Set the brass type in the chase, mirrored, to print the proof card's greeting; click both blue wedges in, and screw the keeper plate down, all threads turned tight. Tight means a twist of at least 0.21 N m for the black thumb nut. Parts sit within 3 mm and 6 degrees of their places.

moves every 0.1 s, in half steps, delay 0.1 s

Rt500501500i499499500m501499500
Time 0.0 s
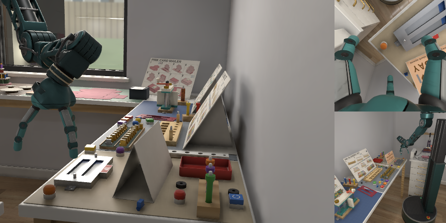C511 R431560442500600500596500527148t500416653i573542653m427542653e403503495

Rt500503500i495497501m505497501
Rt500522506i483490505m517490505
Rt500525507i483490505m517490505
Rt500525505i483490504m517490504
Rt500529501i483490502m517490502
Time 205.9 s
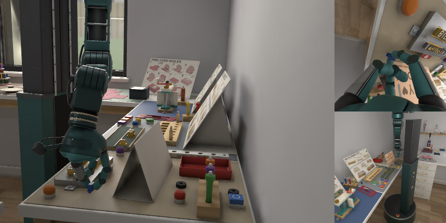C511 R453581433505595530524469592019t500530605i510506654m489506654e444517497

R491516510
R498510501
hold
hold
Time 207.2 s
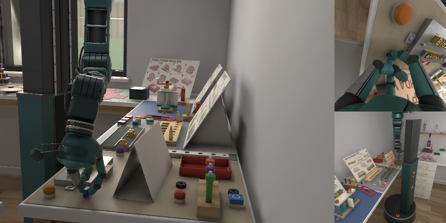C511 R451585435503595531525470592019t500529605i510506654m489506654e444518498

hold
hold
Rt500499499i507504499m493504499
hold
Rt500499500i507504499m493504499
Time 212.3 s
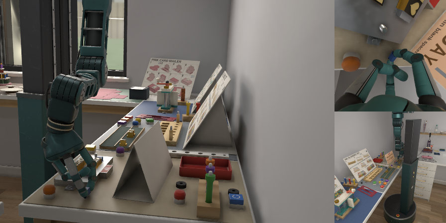C511 R449586438541591491589458481027t500530606i515509653m485509653e439521505

Ri490494496m510495496
Ri489494495m510494495
Ri489493494m511493494
hold
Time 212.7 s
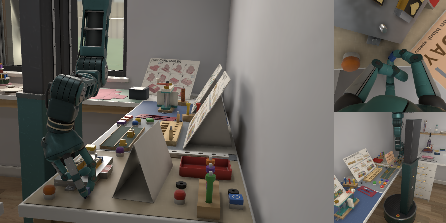C511 R449586438541591491589458481026t500530606i515508653m485509653e439521505

hold
hold
R502488501500498500500
R503472505500492500500
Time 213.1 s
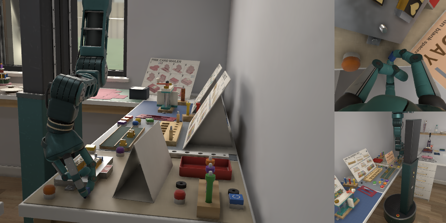C511 R449585438541591492589458481026t500530606i515508653m485509653e439521505

R509462519499476502500
R515458535499456502500
R525454552499434502500
R532452565499418502500
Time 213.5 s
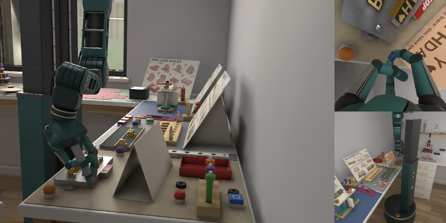C511 R452577444541591503591459508026t500530606i515508653m485509653e440522510

R536456572499410502500
R536462572498410501500
R536464572498410501500
R536466572498408501500
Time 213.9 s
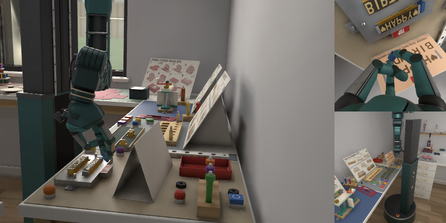C511 R459568460530592525569461562026t500530606i515508653m485509653e442524519

R535470568498414501500
R531474562498424499500
R524478550500440500500
R519484538501454498500
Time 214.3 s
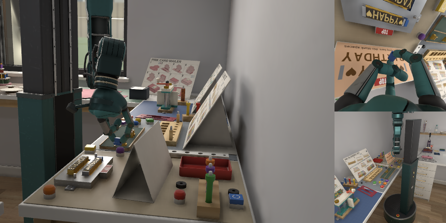C511 R465562473512593535527463589026t500530606i515508653m485509653e442525527

R512490524501470498500
R507494512501484498500
R503496505500494500500
hold
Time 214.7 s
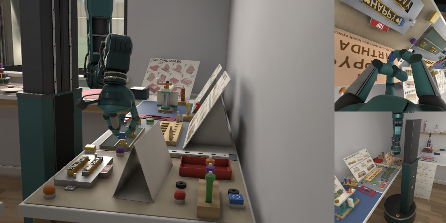C511 R466561476507593536513463592026t500530606i515508653m485509653e441526528

hold
R500502500502500499500
hold
R500500500500500500500
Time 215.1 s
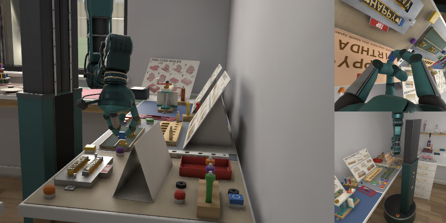C511 R466561476507593537513462592026t500530606i515508653m485509653e441525528

hold
hold
B499500500
B491500500
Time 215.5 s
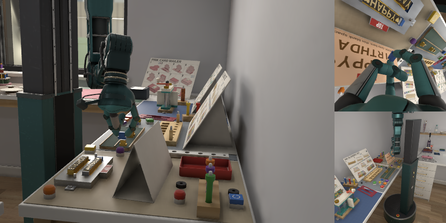C511 R466561476507593537513463592026t500530606i515508653m485509653e441526528

B476500500
B459500500
B449500500
B446500500
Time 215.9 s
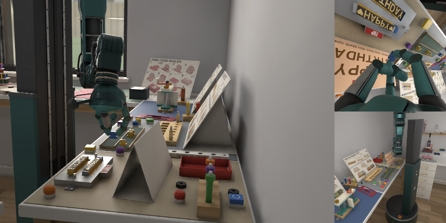C511 R454561481506593537513463592026t500530606i515508653m485509653e428526533

B450500501
B461500501
B479500500
hold
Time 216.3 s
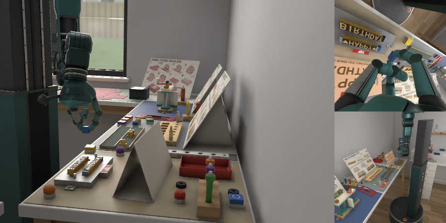C511 R436561487508593536512463592026t500530606i515508653m485509653e412526539

hold
hold
hold
hold
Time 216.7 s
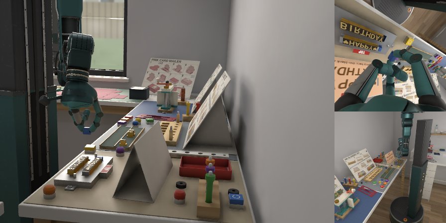C511 R439561486507593537513463592026t500530606i515508653m485509653e413526538

hold
hold
hold
hold
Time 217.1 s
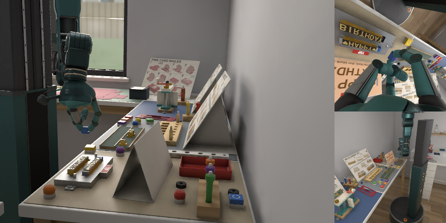C511 R438561487507593537513463592026t500530606i515508653m485509653e413526538

hold
hold
hold
hold
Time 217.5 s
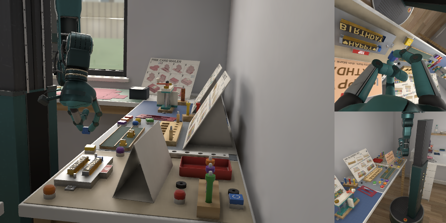C511 R438561487507593537513463592026t500530606i515508653m485509653e413526538

hold
hold
hold
R499516502
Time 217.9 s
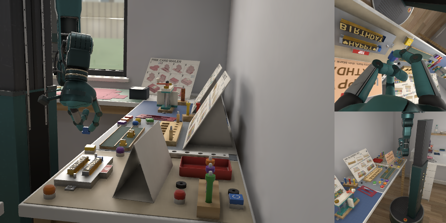C511 R438561487507593537513463592026t500530606i515508653m485509653e413526538

R499536502502498501500
R501558502504498501500
R503570503503498503500
R503566503
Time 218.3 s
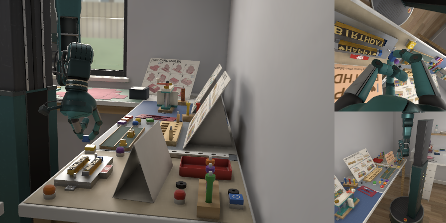C511 R438571487505592539512461591026t500530606i515508653m485509653e412526540

R501552502502500501500
R499534502
R498518499
R500508500
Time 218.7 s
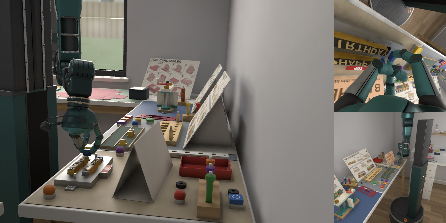C511 R438579488505591540512460591026t500530606i515508653m485509653e412526541

hold
hold
hold
hold
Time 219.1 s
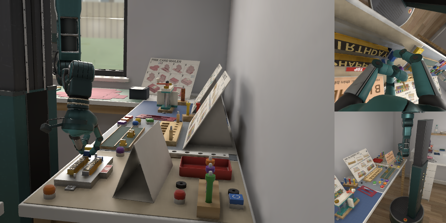C511 R438580488505592540512460591026t500530606i515508653m485509653e412526541

hold
R499502496499496504500
R500506492
R502508492499496504500
R501508498
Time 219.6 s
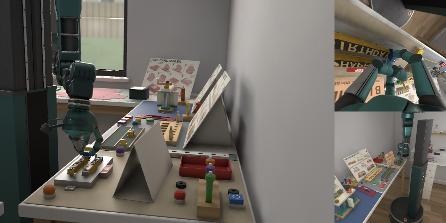C511 R438581486502592539511461591026t500530606i515508653m485509653e412526540

R500506500
R500506500
R500506500
R500506500
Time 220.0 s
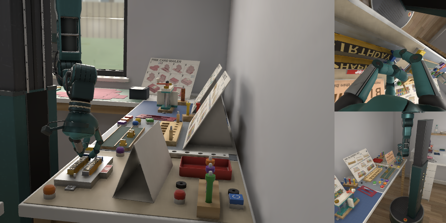C511 R438582486502592539511461591026t500530606i515508653m485509653e412526540

hold
R500504500
hold
hold
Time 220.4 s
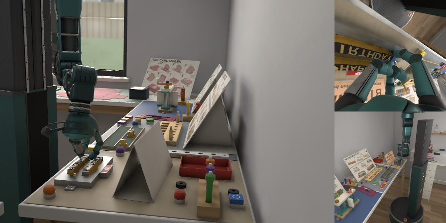C511 R438583486502592539511461591026t500530606i515508653m485509653e412526540

Ri499499499m502499499
Ri498499498m502499498
Ri504503499m495503499
R500500500i507504499m493504499
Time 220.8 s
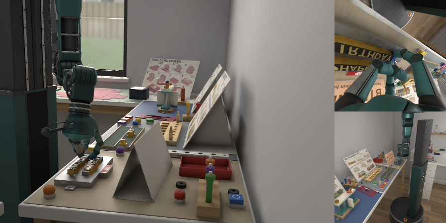C511 R438583486502592539511461591028t500530606i516509653m484509653e412526540

Ri507504499m493504499
Ri505503500m496503500
Ri500500501m500500501
Ri498499501m502499502
